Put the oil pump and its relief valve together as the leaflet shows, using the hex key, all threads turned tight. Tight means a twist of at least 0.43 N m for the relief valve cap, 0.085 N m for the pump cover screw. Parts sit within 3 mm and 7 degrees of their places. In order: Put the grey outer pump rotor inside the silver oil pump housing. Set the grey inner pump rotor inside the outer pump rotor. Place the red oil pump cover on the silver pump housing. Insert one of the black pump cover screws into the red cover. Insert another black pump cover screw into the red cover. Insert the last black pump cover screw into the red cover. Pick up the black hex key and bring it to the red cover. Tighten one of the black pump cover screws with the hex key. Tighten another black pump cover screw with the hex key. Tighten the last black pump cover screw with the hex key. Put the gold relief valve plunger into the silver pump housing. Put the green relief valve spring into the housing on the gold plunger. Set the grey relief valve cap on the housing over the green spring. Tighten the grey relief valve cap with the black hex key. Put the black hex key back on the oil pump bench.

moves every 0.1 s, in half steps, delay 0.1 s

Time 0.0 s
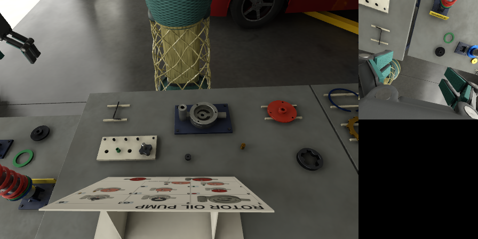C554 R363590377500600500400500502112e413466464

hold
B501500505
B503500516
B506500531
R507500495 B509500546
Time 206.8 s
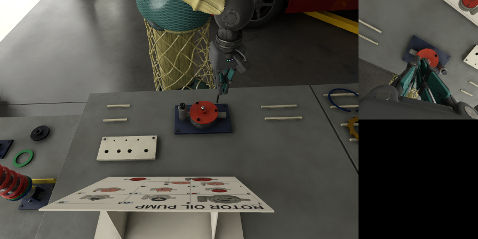C554 R524610359500600501404500472004e421504397

R475496505500400500500e455534495
R471500507500400500500e454536496
R467500509500400500500e452534499
R464498509500400500500e452532502
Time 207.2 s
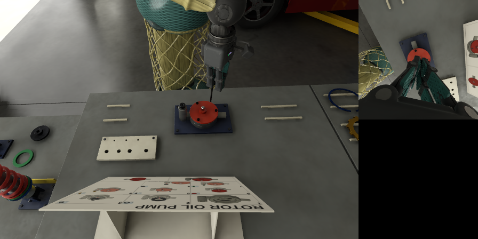C554 R519608360501600501451501413004e411511396

R463500511500400500500e451532504
R461500510502398501500e453532503
R462500508502398501500e455532505
R460500508500400500500e452532508
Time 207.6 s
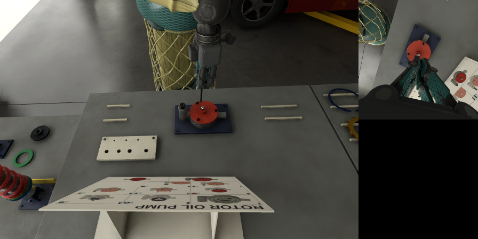C554 R511608362501600501525501403004e400519396

R460500508500404500500e453530511
R458498507500402500500e454530512
R459500506500404500500e455526515
R459500503500404500500e457526514
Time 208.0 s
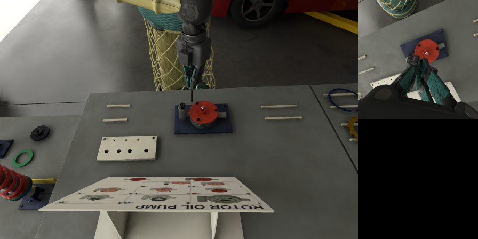C554 R502608364501600501585500447004e390526399

R459502503500404500500e460528514
R466504501500404500500e467526512
R477510500500406500500e481524505
R488512498502416501500e490518500
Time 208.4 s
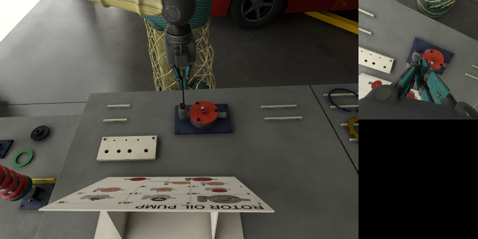C554 R493609364501600501598499518004e381531402

R496510499499434502500e497512497
R498508499500458500500e500510497
R500502500500480500500
hold
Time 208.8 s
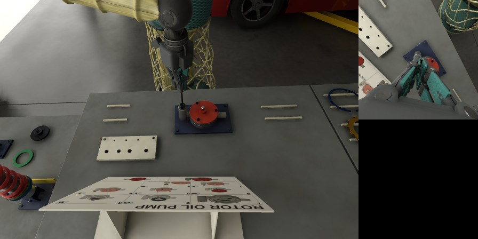C554 R491611364500600501578499563004e379535402

R502498501
hold
hold
R500502500
R502504501500502500500
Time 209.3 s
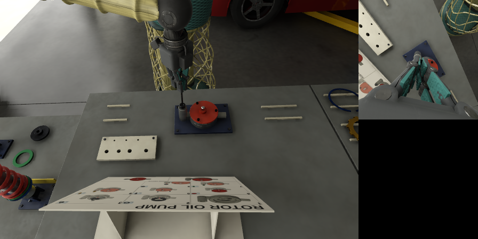C554 R491611364500600501576499565004e379535402

R500504503500504500500
R500504503500504500500
R502504501
R502504501500506500500
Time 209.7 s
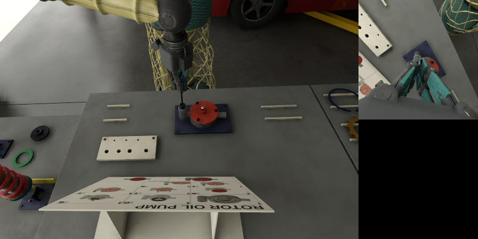C554 R491612364500600501577499563004e379535402

R502504501500516500500
R503502503500536500500
R507502503500566500500e507494498
R509502505499590502500e507492498
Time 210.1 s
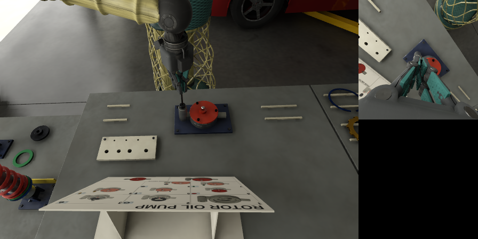C554 R491613364500600501589499545004e379534402

R510502503500598500500e510490498
R510502500500598500500e511484499
R510502498500598500500e513484497
R510502498500600500500e513484497
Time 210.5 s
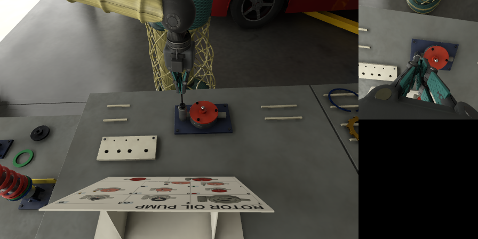C554 R493613364500600501596500473004e382532401

R508502496500600500500e511484499
R508502493500600500500e514484499
R506502492500602500500e513482500
R505502491500604500500e513482500
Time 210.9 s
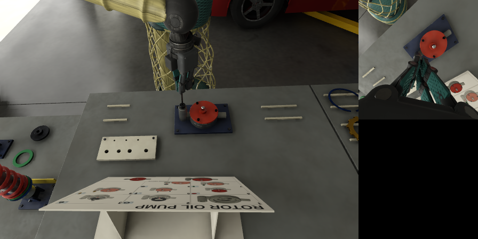C554 R495613363500600501550501413004e384528401

R502502491500604500500e510484500
R501502493500604500500e509484502
R499502492499604502500
R496502492499604502500e510482503
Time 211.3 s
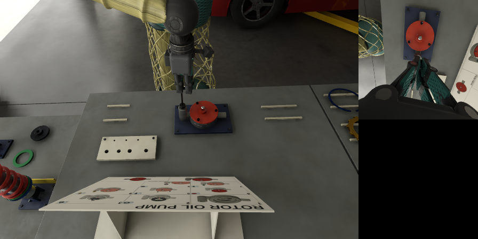C554 R495613361501600501472501404004e386524401

R496502492500604500500e505486504
R493502492500604500500e506482505
R491502495500604500500e505480507
R493502497500604500500e504478508
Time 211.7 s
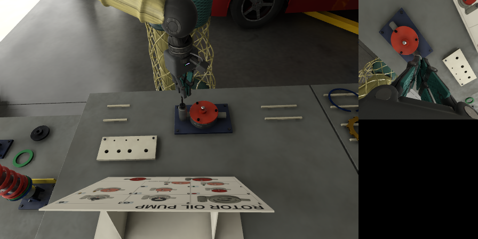C554 R494613359501600501412501453004e388520402

R493502499499604502500e507478508
R492502501500606503500
R490502502500606500500e506474512
R491502505500604500500e504476511
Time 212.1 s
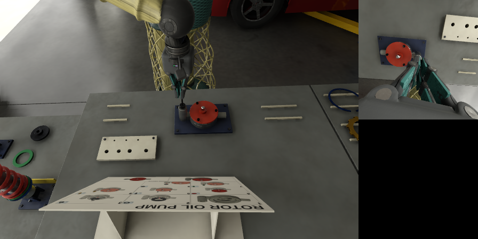C554 R492613359500600501405500531004e389514404

R494502508500604500500e510472510
R497502507502602501500e512470510
R499502507502582501500e512474510
R499502507500558500500
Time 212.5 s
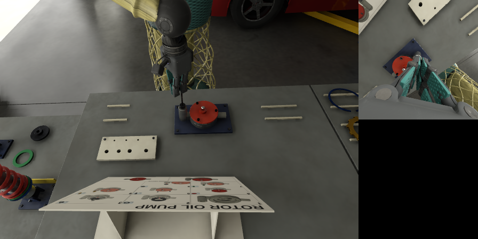C554 R490613360500600501453499588004e391508407

R501502506500530500500
R502502501
hold
R502502501500500500500
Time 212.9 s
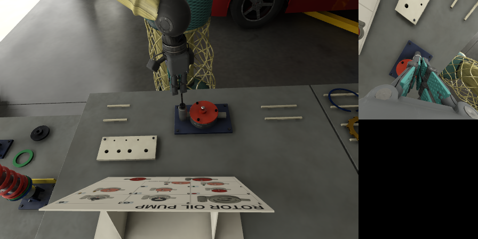C554 R490613361500600501471499596004e392505408

hold
hold
R503498500500492500500
R501494498500484500500e493510497
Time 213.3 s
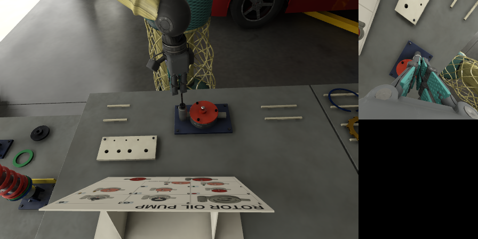C554 R490613361500600501471500596004e392505408

R503490497500462500500
R504490495501440498500e487522494
R504494495501420498500e485530490
R505498494500406500500
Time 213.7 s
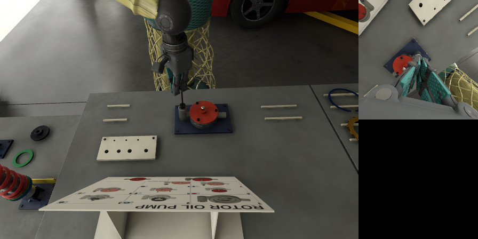C554 R491612360500600501440499580004e391508408

R509500495498400499500e492528488
R510500498500398500500e493532487
R508498499500400500500e494528488
R510500500500400500500
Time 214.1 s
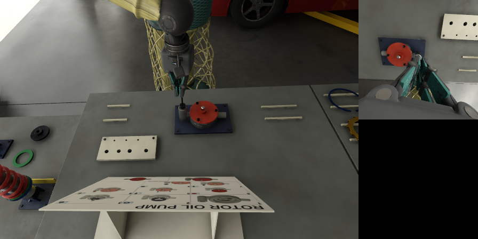C554 R492612359500600501401500515004e388514405

R510500503500400500500e498522490
R512500504500396500500e495526491
R508500506500394500500e493524492
R507500508500392500500e492522494
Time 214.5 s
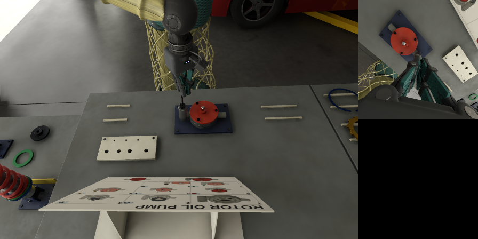C554 R494612360500600501419501441004e388519403

R507498508500396500500e494520495
R505500509501396498500e493518497
R504500511501398498500e493518497
R501500511500400500500e490518497
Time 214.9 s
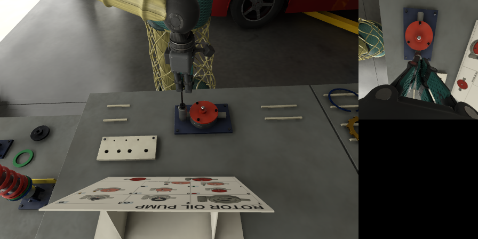C554 R495612361500600501487501401004e386524401

R498500509500398500500e488518498
R498498509500400500500e487518500
R495500509500400500500e486518501
R494500508500400500500e486516501
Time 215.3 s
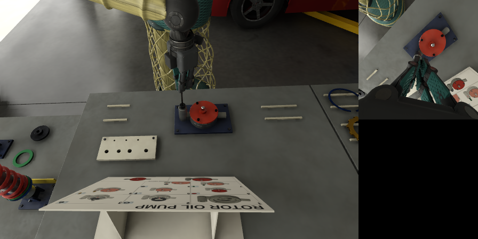C554 R495612363500600501560501420004e384528401

R493500505500400500500e486516501
R493500505501398498500e487516503
R492500504501398498500e487516503
R492498501500400500500e489516501
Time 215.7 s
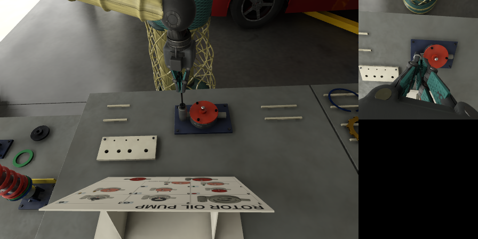C554 R493612364500600501599500486004e381531401

R493498499500402500500
R494500498500404500500e492514501
R495500496500408500500
R495500496500416500500
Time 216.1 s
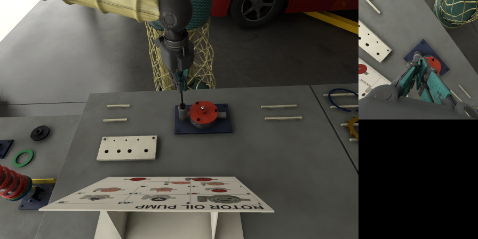C554 R491612364500600501587499549004e379535402

R497502497500448500500e496510499
R500504500500480500500
R500506500
R503506500500502500500
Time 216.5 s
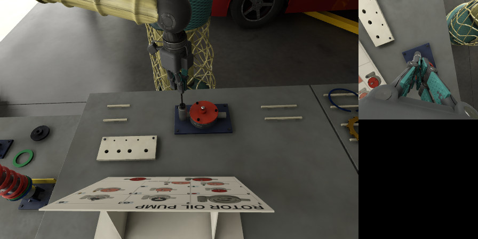C554 R490612363500600501560499580004e379536401

R502506501500510500500
R503504503500522500500
R503502505500552500500
R505502507499582502500e502492501
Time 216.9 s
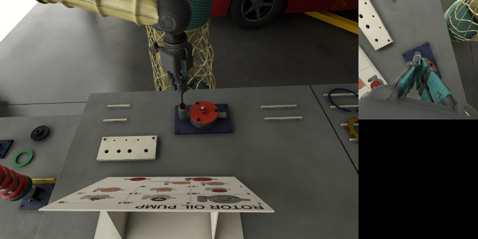C554 R491613364500600501570499572004e379536401

R508502506500598500500e506494499
R510502503500600500500e510488498
R510502503500600500500e513486497
R510502500500600500500e513486497
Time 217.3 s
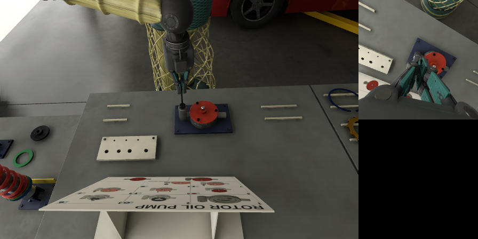C554 R492613364500600501600500507004e380534401

R510502498500600500500e513486497
R510502498500600500500e513486497
R508502496500600500500e511484499
R508502493500600500500e511484499
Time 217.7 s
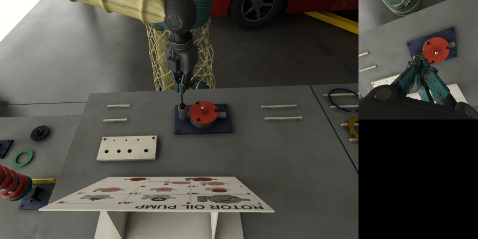C554 R494613364500600501582500443004e383530401

R506502492500602500500e511484499
R503502493500602500500e510484500
R502502491500604500500e509484502
R500502490500604500500e509484502
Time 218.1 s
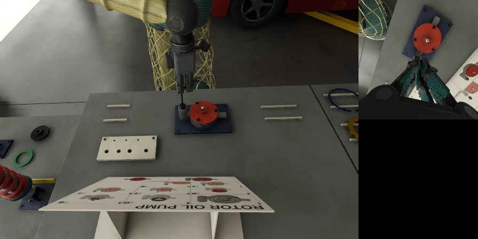C554 R495613362500600501509501400004e385527401

R499502492499604502500e509482502
R496502492499606502500
R495502493500606500500e505482507
R492502494500604500500e502484507
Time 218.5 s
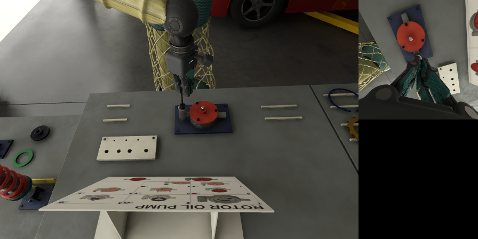C554 R495613360500600501434501425004e387522401

R491502495500604500500e505482507
R493502497500606500500e505480507
R493502499499606502500e504478508
R492502501499604502500
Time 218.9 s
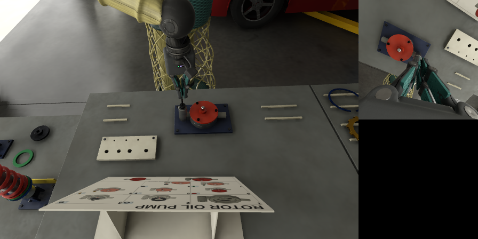C554 R493613359501600501400501495004e387518403

R492502504500604500500e504476511
R492502504500602500500e505478509
R493502505502602501500e508474509
R497502507502596501500e511472509
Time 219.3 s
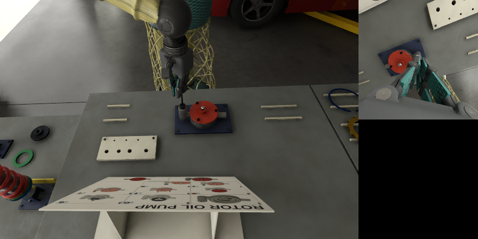C554 R491613360501600501420500561004e388513405

R498502509499578502500e511474509
R499502507499554502500e509482508
R500502503500528500500
hold
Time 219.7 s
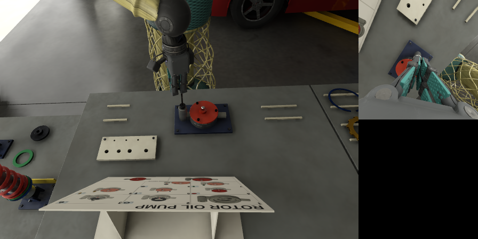C554 R490614361500600500470500596004e390508407

hold
hold
R502498501500494500500
R503494500500484500500
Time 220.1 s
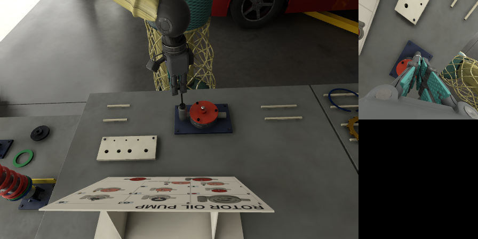C554 R490614361501600501472499596004e391508408

R504490498500462500500
R504490495500438500500e491518492
R504494495500418500500e488528490
R505498494500406500500e489530488
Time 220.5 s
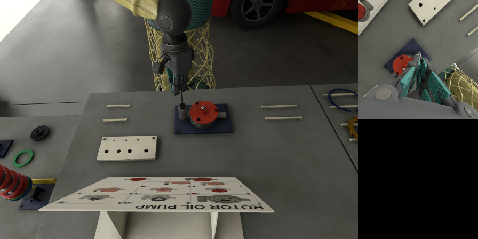C554 R491612361500600501446499584004e390509407

R507500495500402500500e493528489
R511498496500400500500e496524489
R511500499500398500500e496524489
R510498500498398499500e495522491
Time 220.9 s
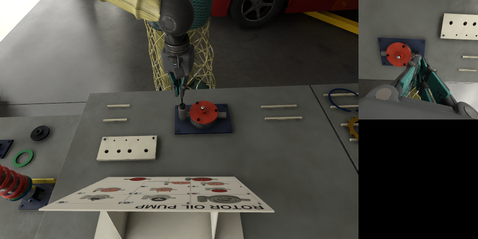C554 R492612359500600501401500515004e388516404

R509500502500400500500e498522490
R509500505500400500500e496520492
R511500506500398500500e496520492
R509498508500396500500e495520493
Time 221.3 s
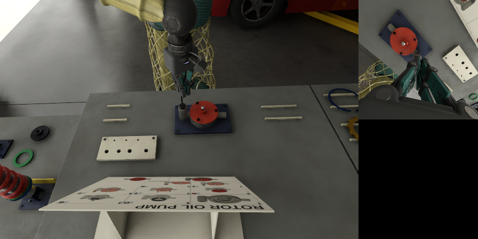C554 R494612360500600501419501442004e387520402

R505500509500396500500e494520495
R502500510501396498500e493518497
R502500510501398498500e493518497
R502500510500398500500e491518498
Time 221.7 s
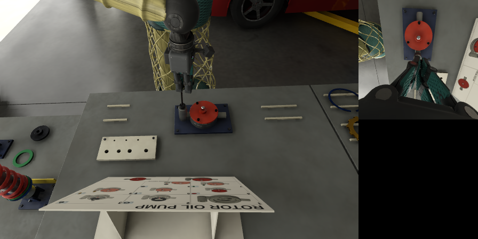C554 R495612361501600501485501401004e386524401

R500498510500400500500e491518498
R497500510500400500500e490518500
R495500509500398500500e489516501
R494500508500398500500e489516501
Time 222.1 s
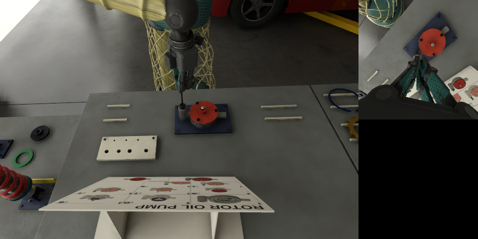C554 R495612363500600501558501419004e384528401

R495498506500398500500e489514501
R493500505500400500500e489516501
R492500504500400500500e486520501
R492498501501400498500e487516503
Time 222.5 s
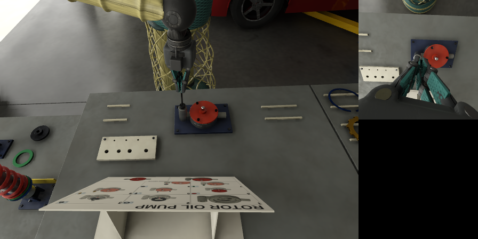C554 R493612364500600501599500484004e381532401

R493500499501400498500
R494500498500402500500e492514501
R495500496500408500500
R494500495500416500500
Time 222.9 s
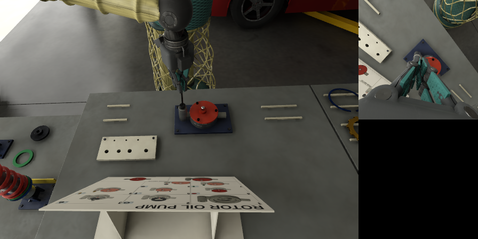C554 R491612364500600501583499556004e379535401

R497502497500444500500
R500504500500476500500
R502506501
R502506501500502500500e500510497
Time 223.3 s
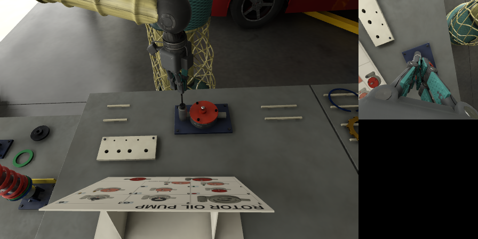C554 R491613363500600501559499581004e379536402

R502504501500510500500
R502504501500520500500
R505502504500548500500
R508502506499580502500e507492498
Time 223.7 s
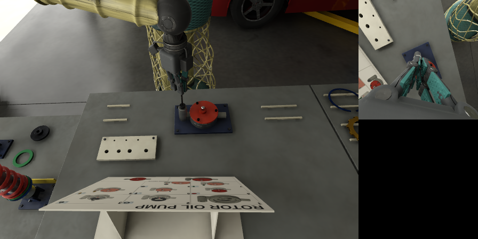C554 R491613364500600501569499572004e379537401

R508502506499596502500e507492498
R509502505500600500500e506488499
R509502502501598498500e508486499
R510502500500600500500e513486497
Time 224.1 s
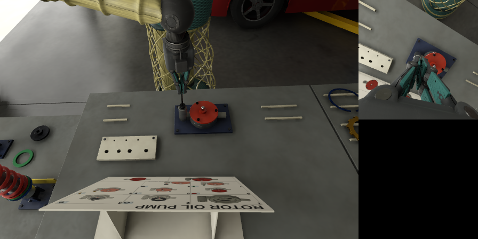C554 R492613364500600501600500508004e380535401

R511502499500600500500e513486497
R510502498500600500500e511484499
R508502496500600500500e511484499
R507502495500600500500e508486499
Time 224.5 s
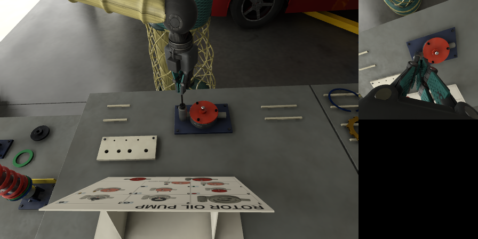C554 R494614364500600501578500437004e383531401

R506502492500602500500e511486499
R505502491500604500500e510484500
R502502491500604500500e510484500
R500502490500604500500e507484501
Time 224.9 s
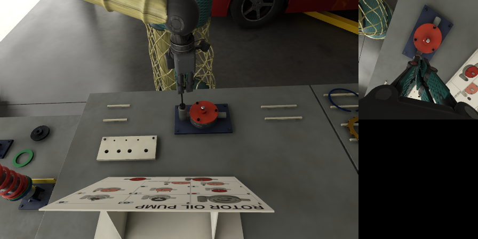C554 R495614362500600501510501401004e385528400

R499502492500604500500e506484502
R496502492500606500500
R495502493500606500500e506482505
R495502493500604500500e506484505
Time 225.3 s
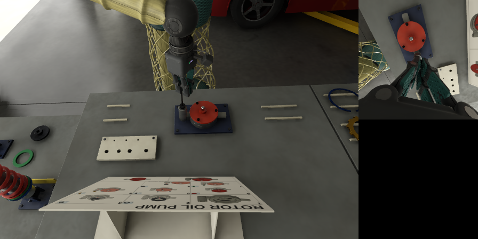C554 R495614360501600501436501423004e386524401

R494502495500604500500e503486505
R493502497500604500500e502482507
R490502500500606500500e502478510
R492502501499604502500e502478510
